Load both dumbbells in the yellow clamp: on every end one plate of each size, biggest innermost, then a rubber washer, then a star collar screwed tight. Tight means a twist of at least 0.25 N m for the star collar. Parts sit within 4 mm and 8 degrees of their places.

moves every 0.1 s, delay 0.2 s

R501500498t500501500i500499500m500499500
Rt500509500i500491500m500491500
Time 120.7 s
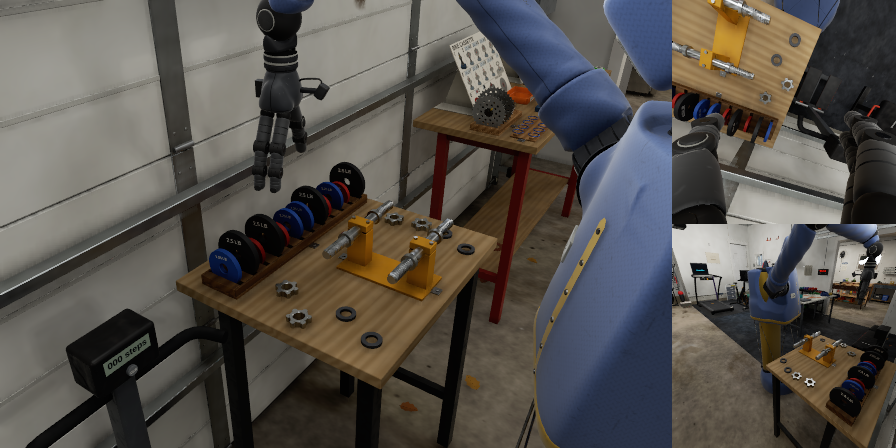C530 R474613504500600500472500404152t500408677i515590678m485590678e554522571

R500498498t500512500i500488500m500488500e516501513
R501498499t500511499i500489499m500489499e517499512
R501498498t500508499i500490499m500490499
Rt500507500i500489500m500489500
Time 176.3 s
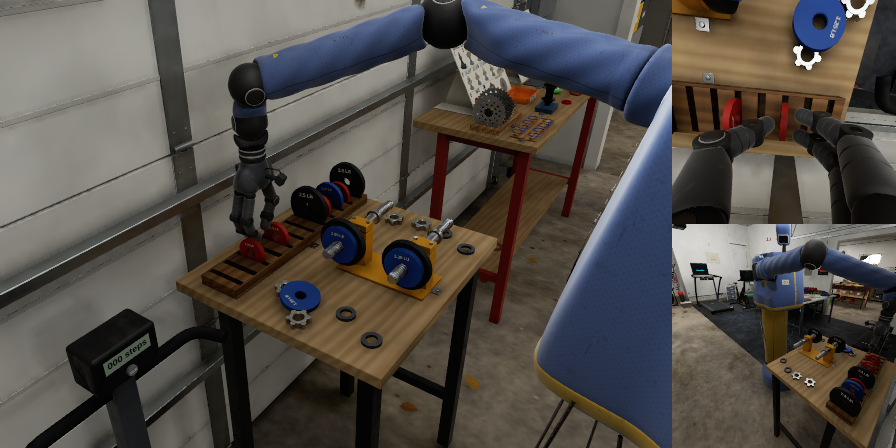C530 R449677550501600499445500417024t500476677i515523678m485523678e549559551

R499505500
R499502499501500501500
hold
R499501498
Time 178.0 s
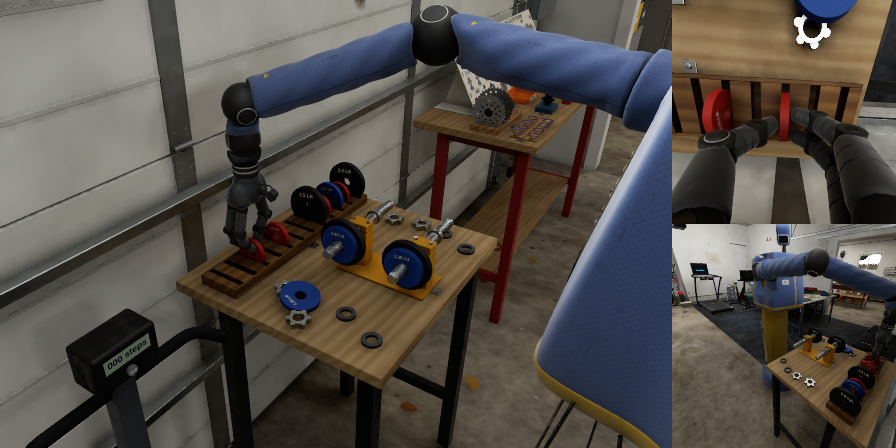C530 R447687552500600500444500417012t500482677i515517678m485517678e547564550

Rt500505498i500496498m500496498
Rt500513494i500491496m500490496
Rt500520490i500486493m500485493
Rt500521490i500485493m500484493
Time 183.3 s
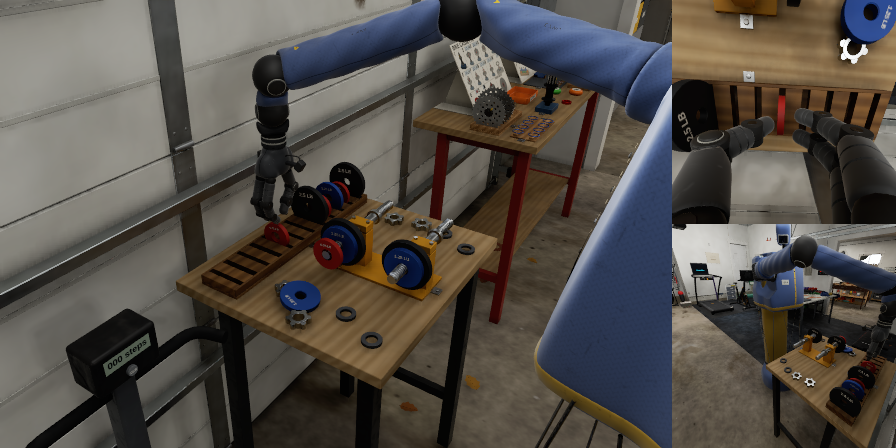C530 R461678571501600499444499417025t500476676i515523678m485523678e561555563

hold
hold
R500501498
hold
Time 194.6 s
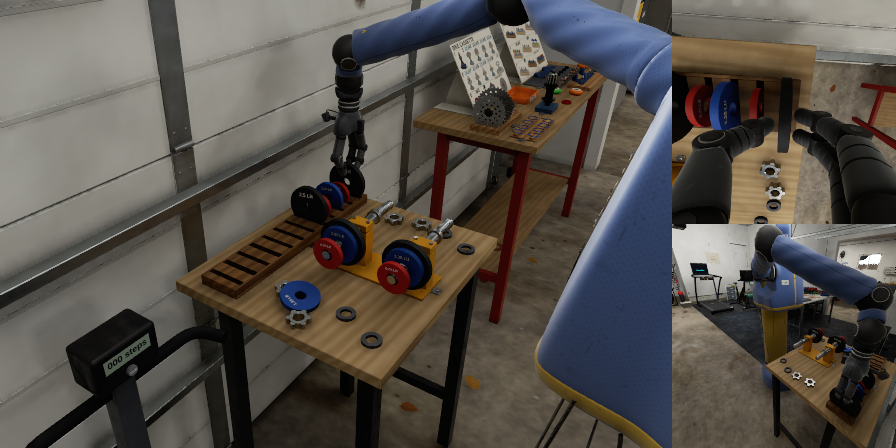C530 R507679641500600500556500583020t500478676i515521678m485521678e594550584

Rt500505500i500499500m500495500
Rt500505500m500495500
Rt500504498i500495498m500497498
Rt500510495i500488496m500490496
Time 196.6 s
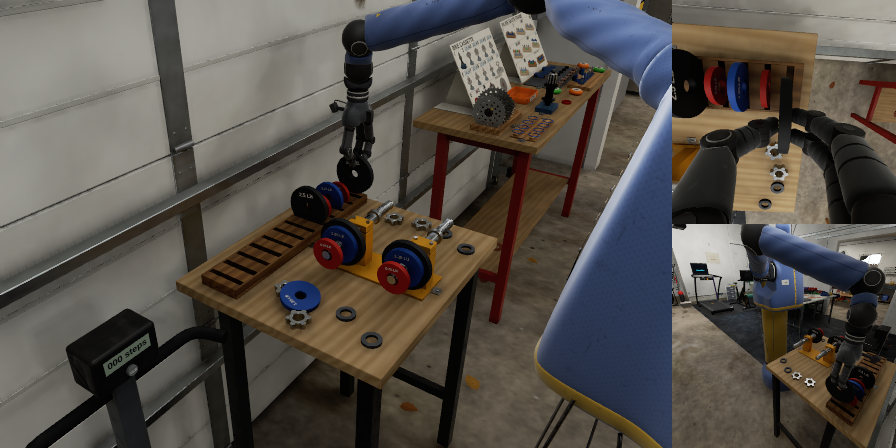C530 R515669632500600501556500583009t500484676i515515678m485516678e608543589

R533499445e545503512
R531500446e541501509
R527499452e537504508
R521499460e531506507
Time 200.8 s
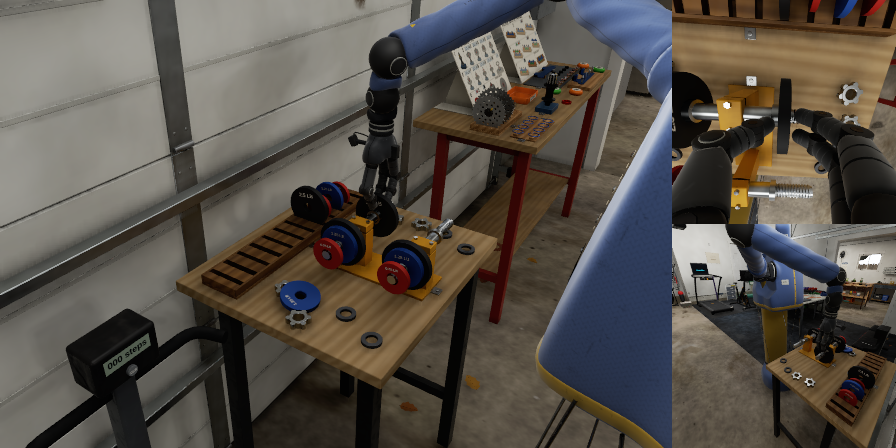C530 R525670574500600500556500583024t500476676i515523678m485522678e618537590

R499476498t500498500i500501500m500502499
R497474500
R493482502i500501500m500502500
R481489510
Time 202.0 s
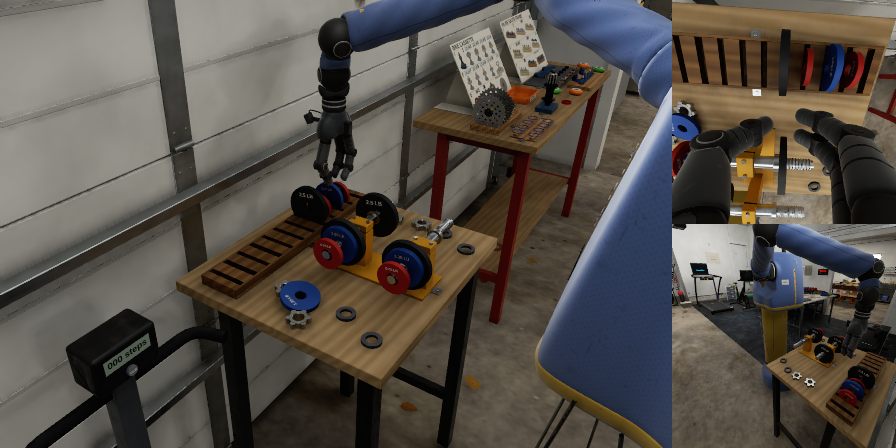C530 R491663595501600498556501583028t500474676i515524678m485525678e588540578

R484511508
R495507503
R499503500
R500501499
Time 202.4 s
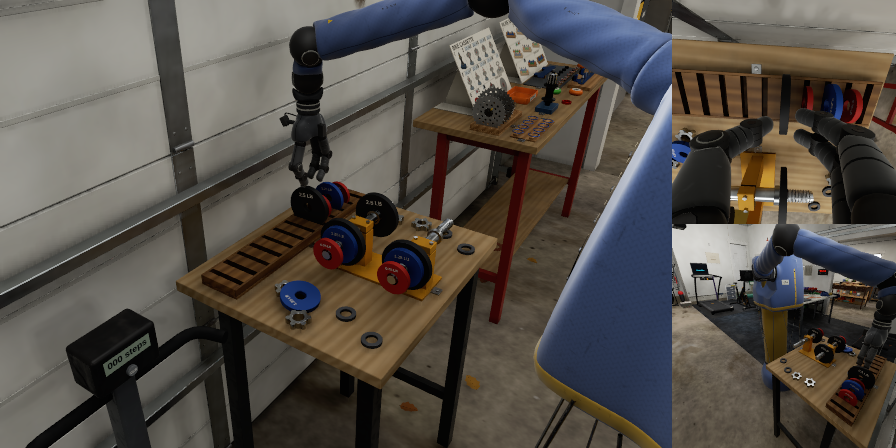C530 R480668601501600499556500583028t500474676i515524678m485525678e579545575

R499501498
R499501498
hold
hold
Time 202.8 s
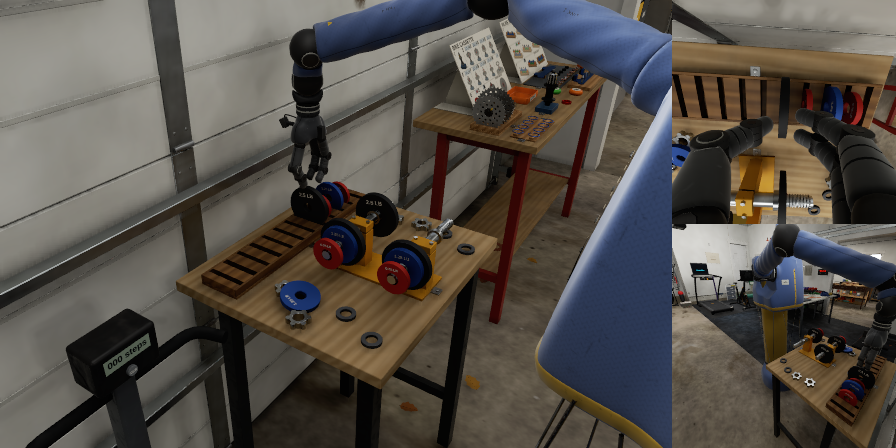C530 R480669601500600500556500583028t500474676i515524678m485525678e579545575

hold
R500506498
R500514498
R500520498
R500520499
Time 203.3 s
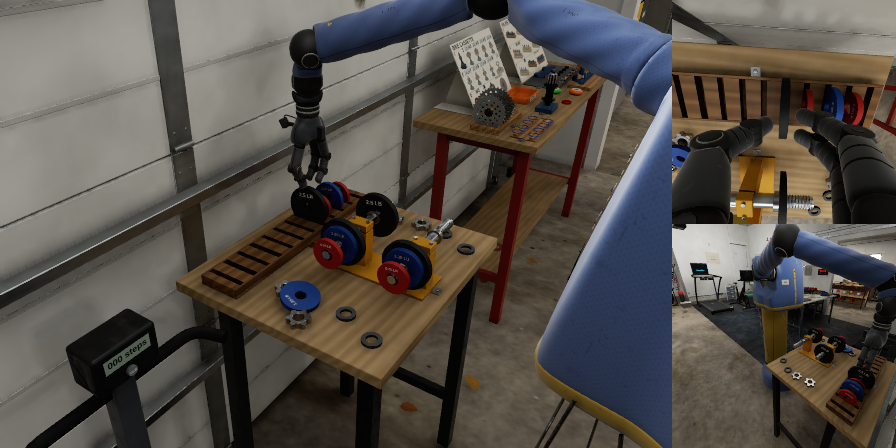C530 R480669601500600500556500583028t500474676i515524678m485525678e579545575

R500518498
R500513498t500504500i500496500m500496500
R500508498m500495500
R500504498t500504500i500496500m500495500
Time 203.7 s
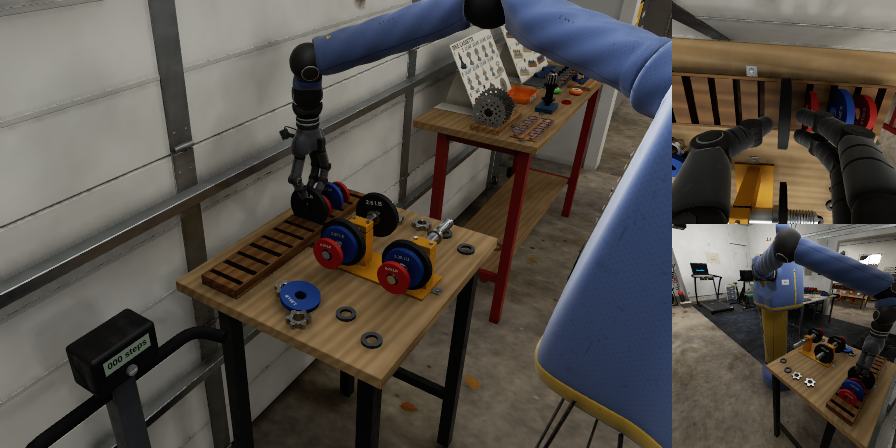C530 R480677601500600500556500583028t500474676i515524678m485525678e578550575

R500502498t500504500i500496500m500495500
Rt500504500i500496500m500495500
Rt500504500i500496500m500495500
Rt500504500i500495500m500499500
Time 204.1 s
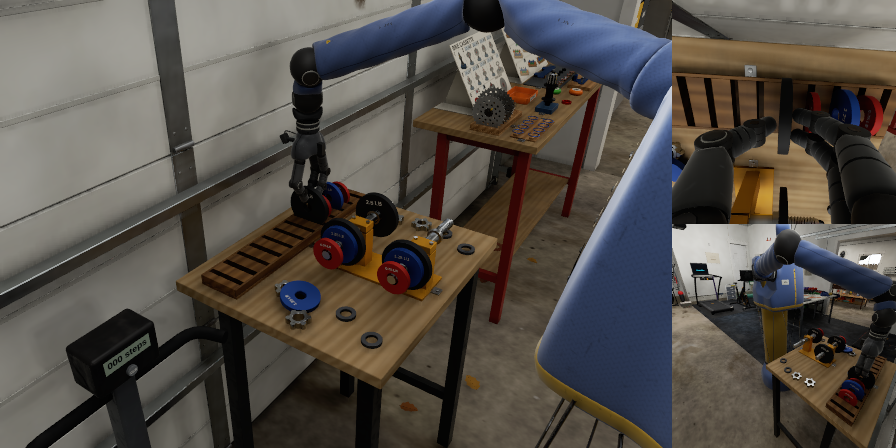C530 R480680601500600500556500583016t500480676i515519678m485518678e578552575

Rt500501500i500495500
Rt500504499i500497499m500496499
Rt500511495i500492496m500489496
Rt500519491i500486493m500483493
Rt500520490i500485493m500483493
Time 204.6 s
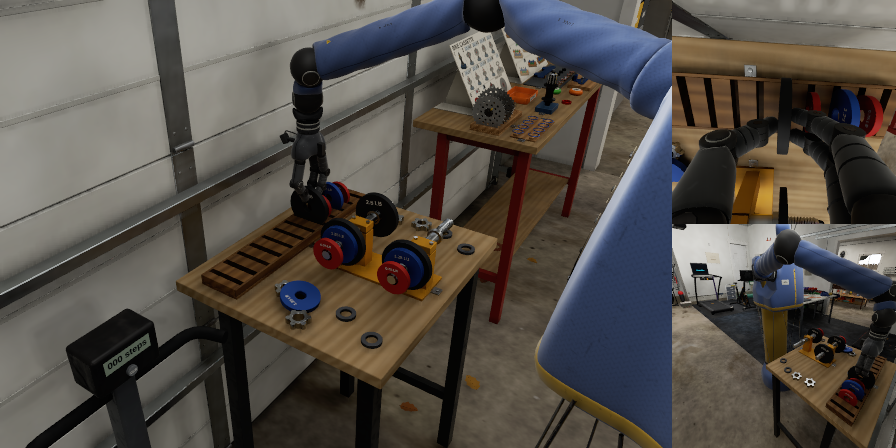C530 R480680601500600500556500583011t500483676i515516678m485516678e578552575

Ri500485494
Rt500519491
hold
R499499498
R499498498
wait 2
R499487498
R500476498
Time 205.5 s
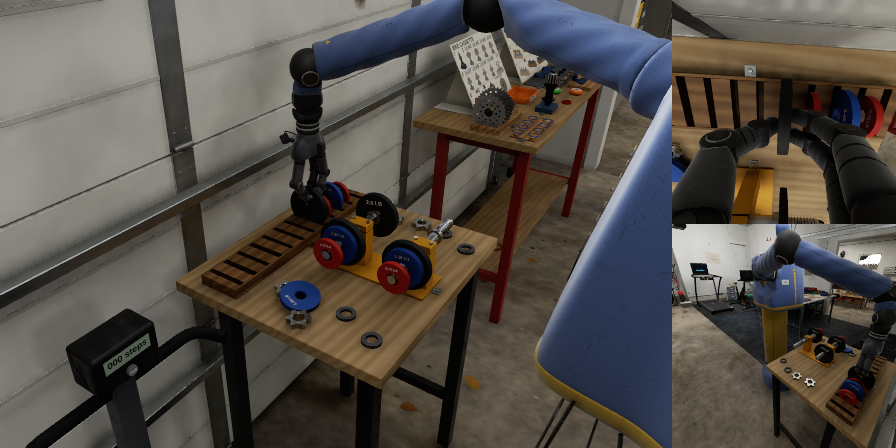C530 R480680601500600500556500583009t500484676i515515677m485515678e578552575

R502471497
R507470495
R520473492
R534474491
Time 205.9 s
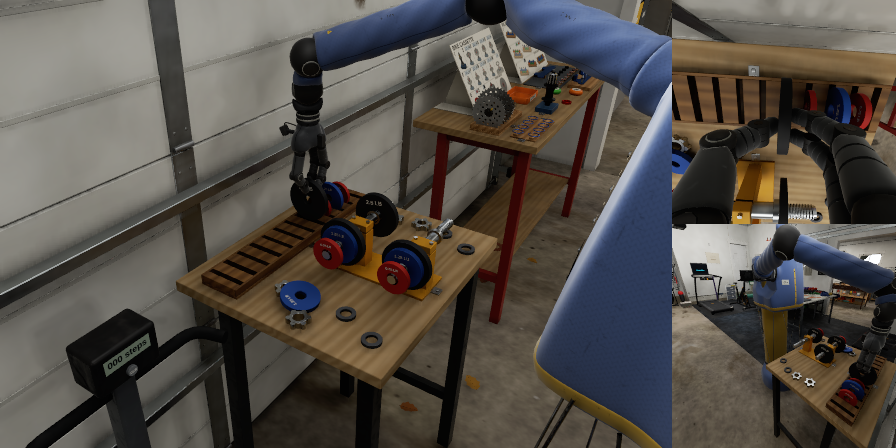C530 R481672601500600500556500583009t500484676i515515678m485515678e579548575

R550474493
R559472497
R564472503e571482525
R564476507e571486522
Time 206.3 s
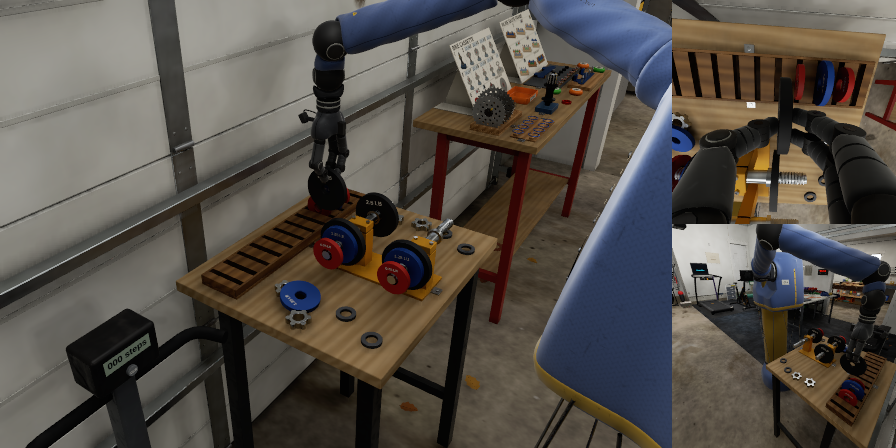C530 R500661598499600501556500583009t500484676i515515678m485515678e600536584

R565485506e572494521
R567495501e573501520
R566505490e571506517
R564510480e569509514
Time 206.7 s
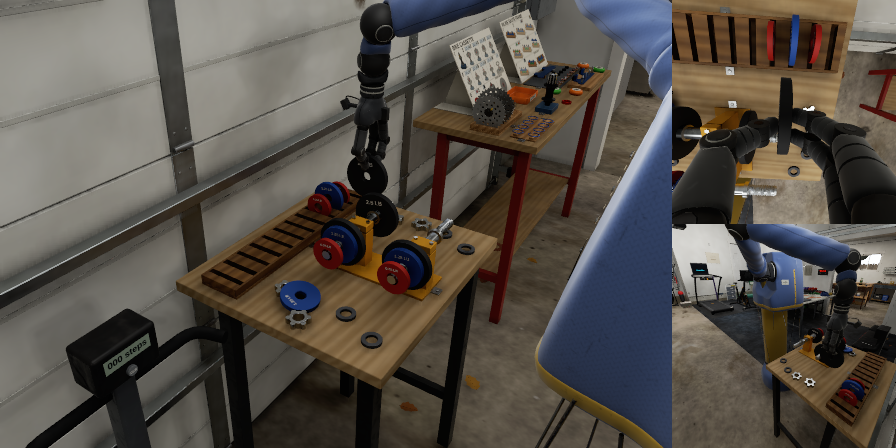C530 R527656600499600501556500583009t500484676i515515678m485515678e627531590

R560514469e565514512
R557514463e562517510
R554515459e557517507
R551515458e554517505
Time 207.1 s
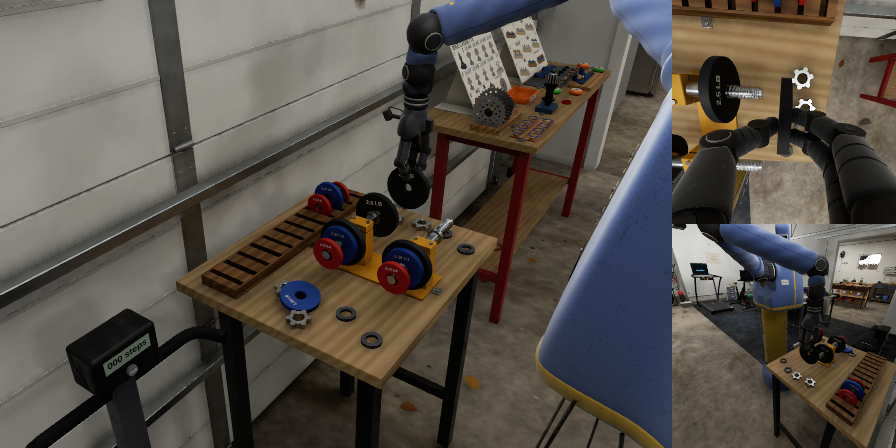C530 R552662589499600501556500583009t500484676i515515678m485515678e650533594

R543513460e549518504
R534509465e541515502
R520505474e530512501
R507501482e521510501
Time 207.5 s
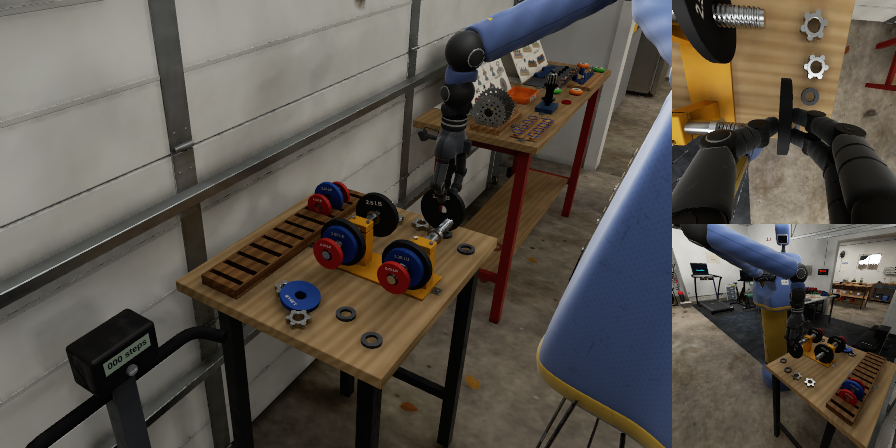C530 R571668573499600501556500583009t500484676i515515678m485515678e663537595

R499499490e517509501
R498498495e519509501
R499497497e522509501
Re521506500
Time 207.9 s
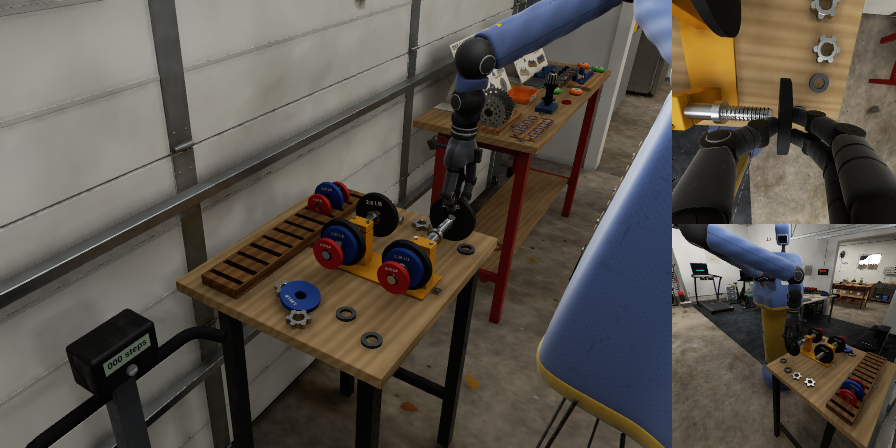C530 R573670569500600500556500583009t500484676i515515678m485515678e662538595

hold
hold
hold
hold
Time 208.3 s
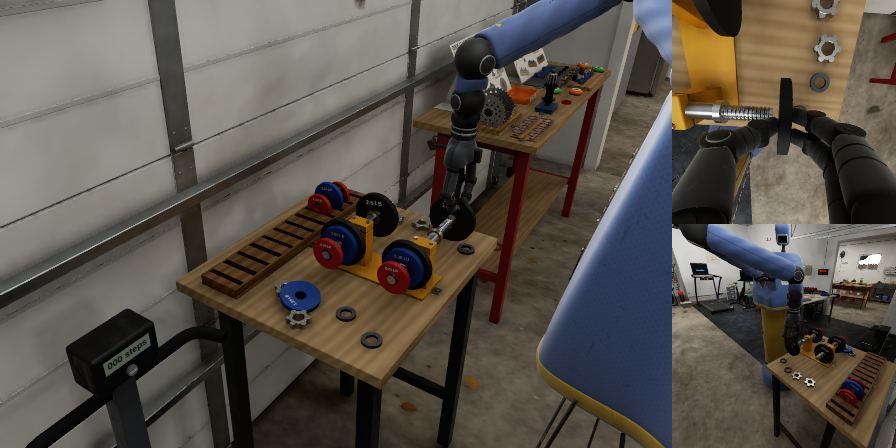C530 R573670568500600500556500583009t500484676i515515678m485515678e662537595

hold
R497497494500501500500
R493498488
R490498485
R489497484
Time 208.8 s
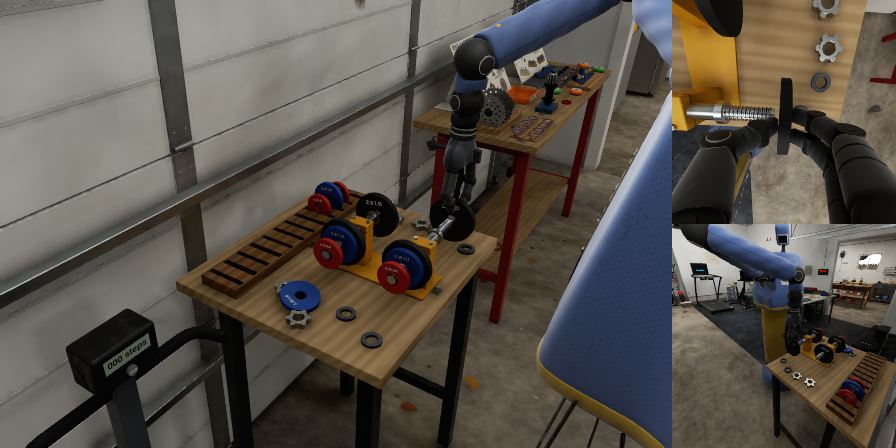C530 R572670567500600500557500582009t500484676i515515678m485515678e662537595

R486496480
R484496474e495503500
R482496472e493502500
R483496473e496503500
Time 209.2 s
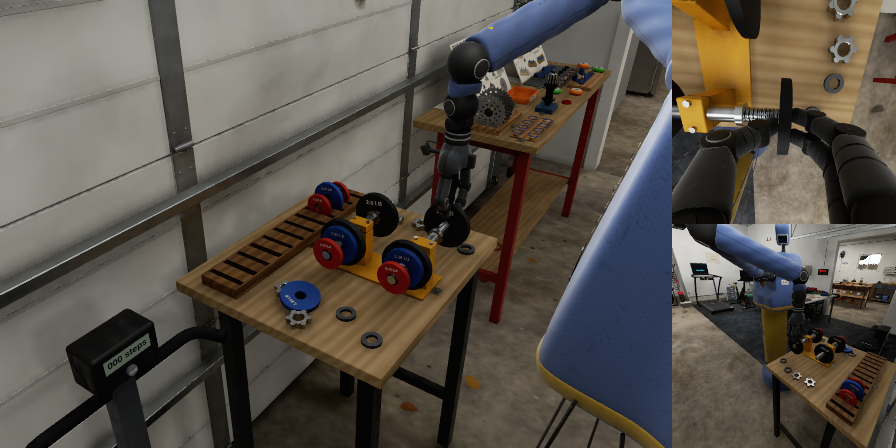C530 R566670559500600500557500582009t500484676i515515678m485515678e651536595

R487496480e504505501
R492500487t500514494i500488495m500487495e513506503
R497500493t500505498i500496498m500496498
R499499496t500499500i500501500m500501500
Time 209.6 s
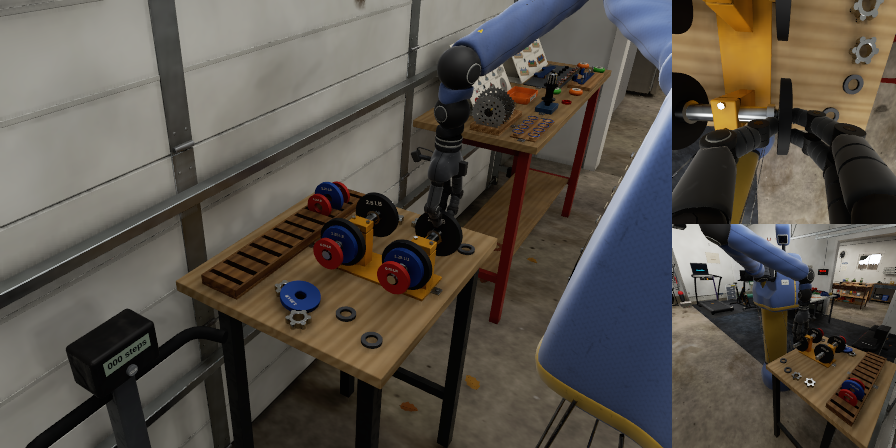C530 R561670551500600500557500582009t500484676i515515678m485515678e641535594

Rt500498500i500502500m500502500
R499499498t500497500i500503500m500503500
Rt500496500i500504500m500504500
Rt500496500i500505500m500505500
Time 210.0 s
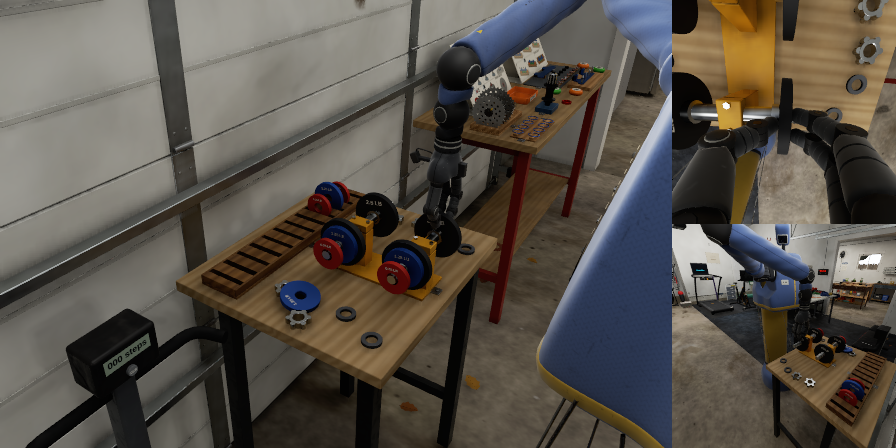C530 R560670550500600500557500582014t500482676i515518678m485518678e640535594

Rt500497500i500503500
Rt500498500m500502500
R500501499
hold
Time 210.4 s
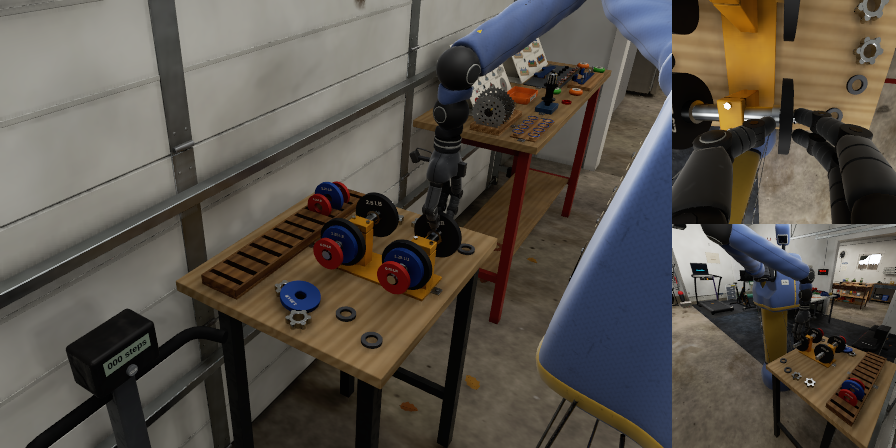C530 R560670550500600500557500582022t500477676i515522678m485523678e641535594

hold
hold
R500489499
R499478499
R498475498500501500500
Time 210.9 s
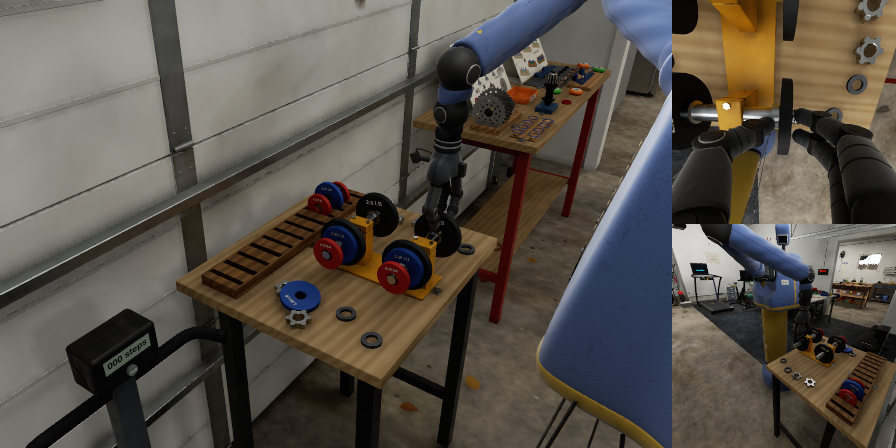C530 R560670550500600500557500582023t500477676i515522678m485523678e641534594

R496478495500504500500t500495501i500504500m500504500
R488481489501513500500t500487501i500513500m500512500e514494500
R479482481501522501500t500479500i500520500m500520500e502493498
R472484474501531501500t500475500i500525500m500525500e491495497
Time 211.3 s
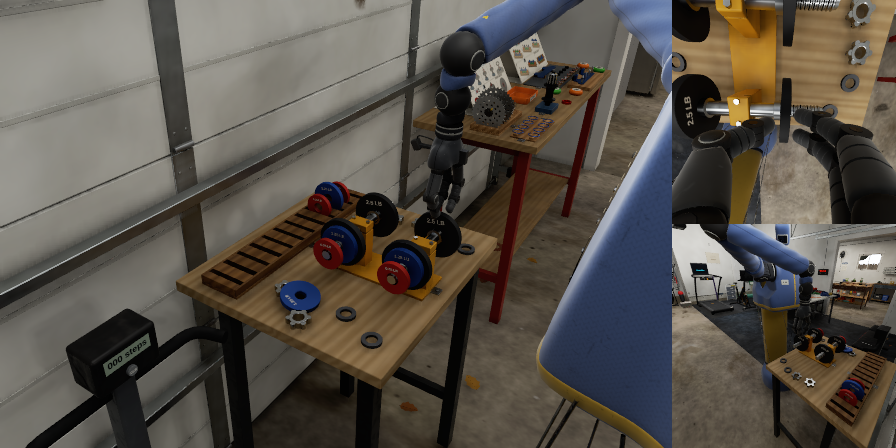C530 R560661550500600500559500581025t500476676i515523678m485523678e643530592

R469486470501536501500t500473500i500527500m500527500e486497497
R468489468501539502500t500477500i500524500m500524500e483500497
R470493468500540503500m500515499e486503498
R471496469500541503500e486505499
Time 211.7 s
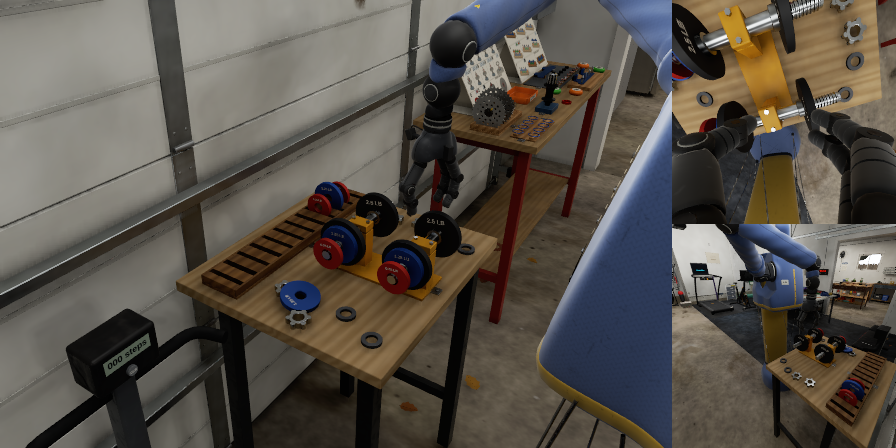C530 R548654539499600502589500545087t500444677i515553679m485554679e626524587

R473499470500542503500e486507499
R473502471500542504500e486509499
R473504472500542504500e486511500
R474506473499542504500e487513500
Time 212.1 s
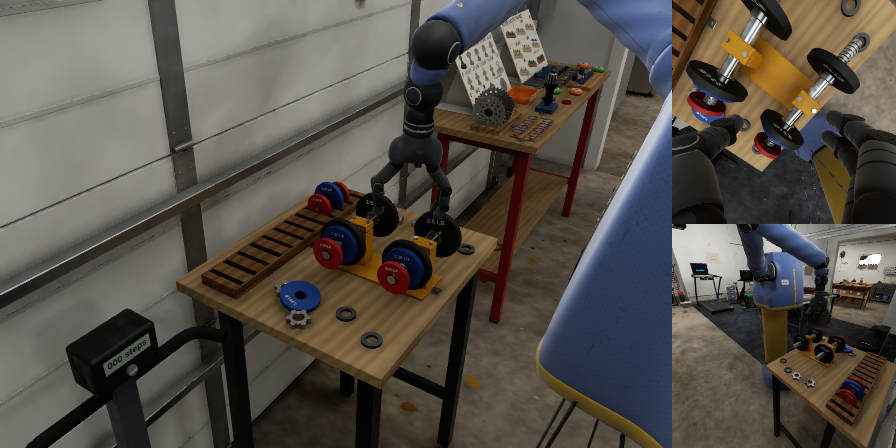C530 R536652527497600504599504487107t500434677i515564678m485564678e609524582

R474509474499543504500e487515501
R474512475499544505500e487517501
R474514476499545506500e486519501
R474517477498546506500e486521500
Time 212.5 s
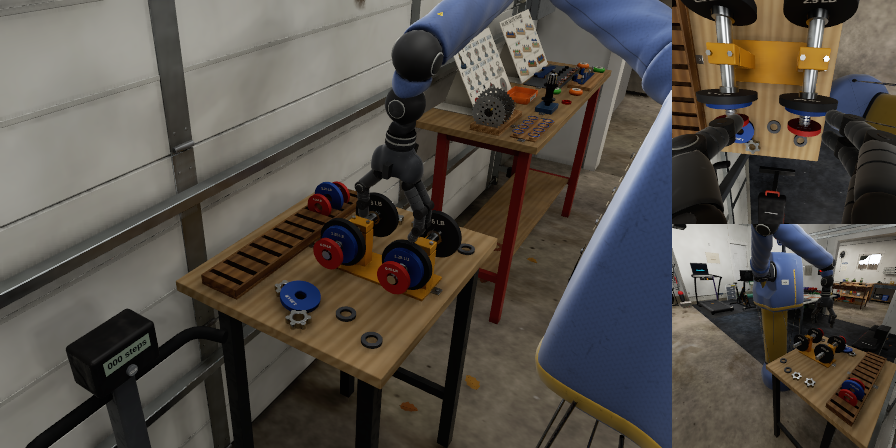C530 R525655517495600507573509432108t500434677i515564678m485564678e593528577

R472520479498547506500
R471523482498548507500
R470525485498549507500e489530504
R470527489497549508500e491532504
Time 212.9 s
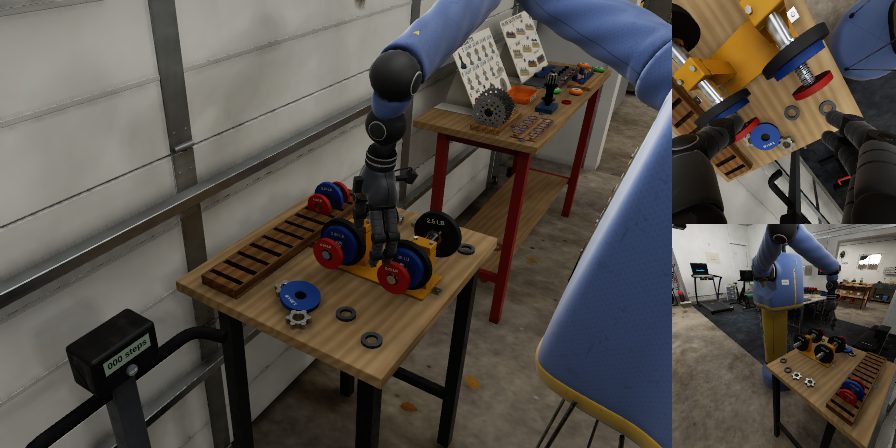C530 R513663508492599509513510401108t500434677i515564678m485564678e578537572

R469529493497549508500e492525502
R467531499497549508500e493514499
R465532504496548509500e496518501
R463532511496548510500e502529509
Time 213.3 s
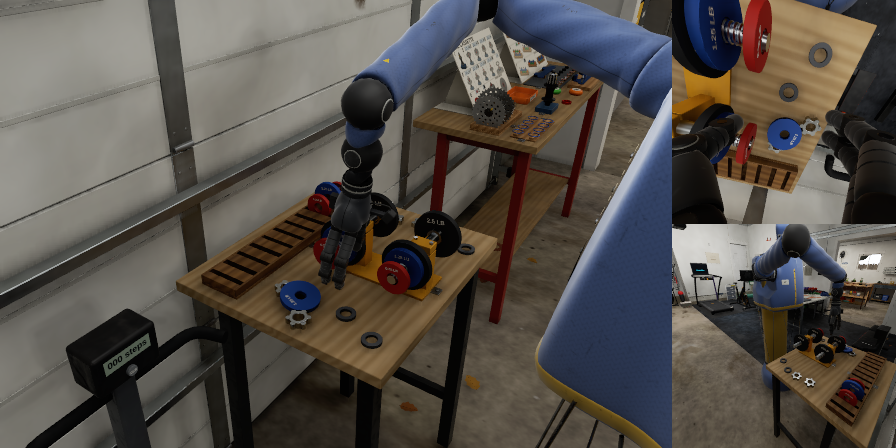C530 R502672505490599512452506412108t500434677i515564678m485564678e569546568

R463531517496546509500
R468525519497537508500
R475520517498527506500
R486515511499514504500
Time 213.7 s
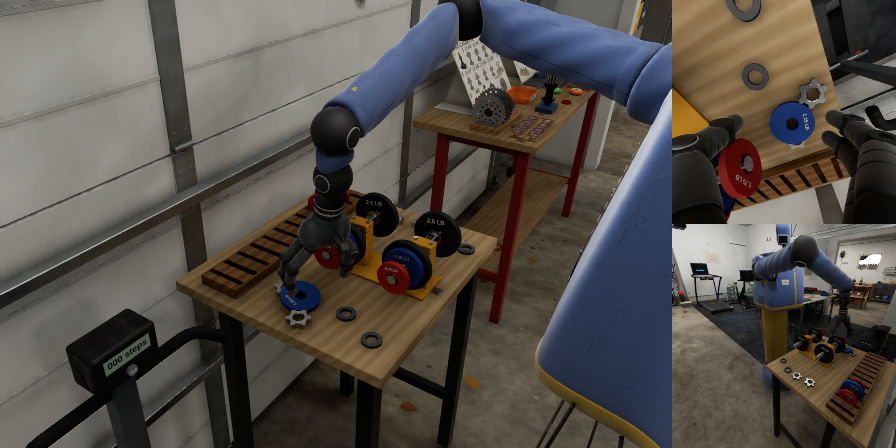C530 R487685510488598514407494463108t500434677i515564678m485564678e562556564

R494513505500505502500
R498509501
R499504500500500501500
R499501499
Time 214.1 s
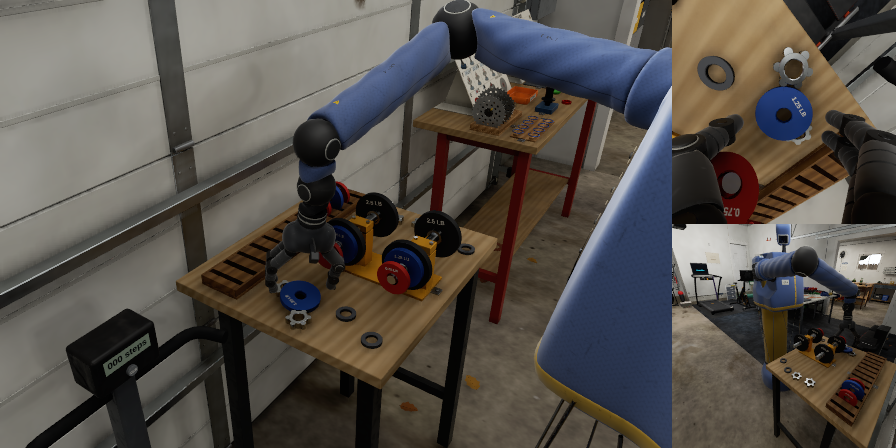C530 R480692515487598515401489488108t500434677i515564678m485564678e561565564

R500501499
hold
hold
R499502499
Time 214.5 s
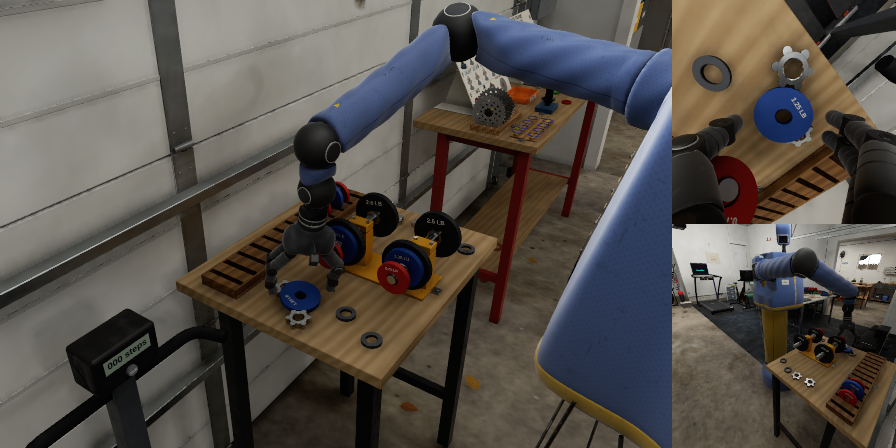C530 R480693515486598515401488488108t500434677i515564678m485564678e561566565

R499507500e512502511
R498513501
R498514501
R499513500
R499510500
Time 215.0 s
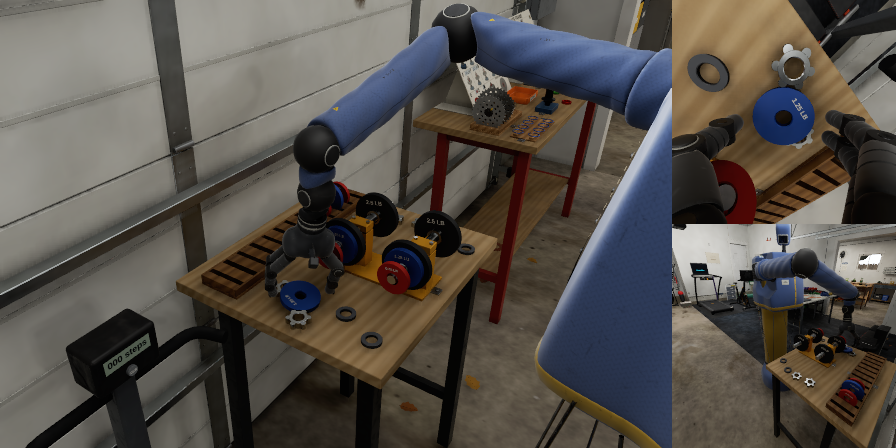C530 R479697516486598515401488488108t500434677i515564678m485564678e560568564

R499507500t500506500i500497500m500496500
R499505500t500507500i500496500m500495500
Ri500496500m500495500
Rt500503500i500496500m500495500
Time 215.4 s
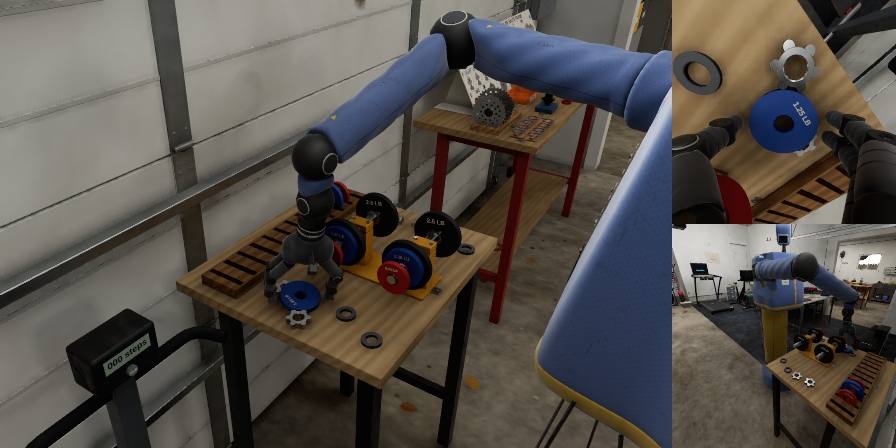C530 R479700516486598515401488488104t500437677i515563678m485563678e560570564

Ri500496500m500495500
R499502499i500496500m500495500
Rt500503500i500496500m500495500
R500502499t500504500i500495500m500495500
Rt500505500i500495500m500495500
Ri500495500m500499500
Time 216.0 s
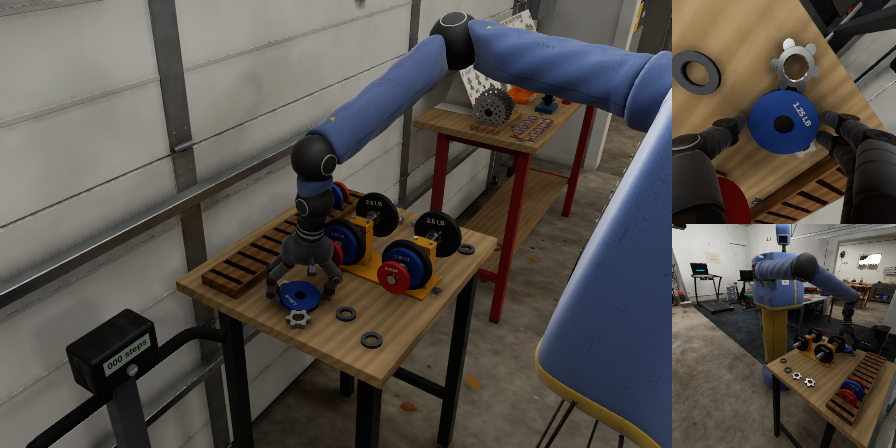C530 R479701516487598515401488488091t500440677i515555678m485553678e560570564

Rt500505500i500495500
Rt500504500i500497500m500496500
Rt500513499i500491499m500489499
Rt500521498i500484498m500482498
Rt500523498i500483498m500482498
R500500499t500525498i500481498m500480498
R500495499
R499489499
R497480497
